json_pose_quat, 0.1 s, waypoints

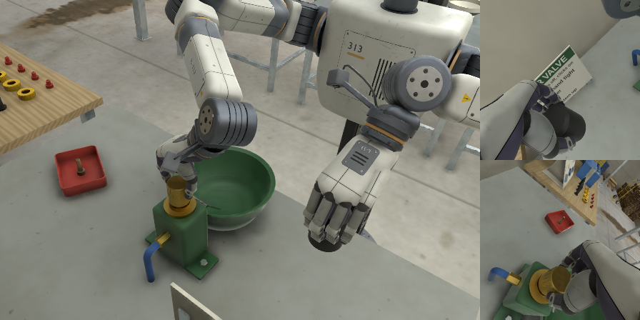R 594 -175 979, 0 0 -100, -4 -100 0, 23, tips 15 21 124, 14 72 126, 7 45 63, -10 43 57, -22 42 51. L 567 114 1072, 0 0 -100, -99 17 0, 47, tips 15 -13 124, 21 -75 125, 4 -76 125, -12 -68 122, -28 -70 110. Base. Camera 962 214 1508, -63 -42 -65, -59 81 5
{"right": {"position": [0.594, -0.175, 0.979], "rotation": [0.002, 1.000, -0.022, 0.001], "gripper": 0.023, "thumb": [0.015, 0.021, 0.124], "index": [0.014, 0.072, 0.126], "middle": [0.007, 0.045, 0.063], "ring": [-0.010, 0.043, 0.057], "little": [-0.022, 0.042, 0.051]}, "left": {"position": [0.567, 0.114, 1.072], "rotation": [0.000, -0.645, 0.764, 0.001], "gripper": 0.047, "thumb": [0.015, -0.013, 0.124], "index": [0.021, -0.075, 0.125], "middle": [0.004, -0.076, 0.125], "ring": [-0.012, -0.068, 0.122], "little": [-0.028, -0.070, 0.110]}, "base": [0.000, 0.000, 0.000]}

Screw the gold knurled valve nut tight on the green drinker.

{"right": {"position": [0.595, -0.174, 0.980], "rotation": [0.003, 1.000, 0.009, 0.000], "gripper": 0.009, "thumb": [0.017, 0.029, 0.123], "index": [0.015, 0.063, 0.124], "ring": [-0.010, 0.043, 0.056], "little": [-0.022, 0.042, 0.052]}, "left": {"position": [0.567, 0.114, 1.073], "rotation": [0.000, -0.639, 0.769, 0.000], "gripper": 0.031, "thumb": [0.016, -0.039, 0.119], "index": [0.020, -0.062, 0.123], "middle": [0.005, -0.066, 0.123], "ring": [-0.012, -0.066, 0.121], "little": [-0.028, -0.071, 0.110]}}
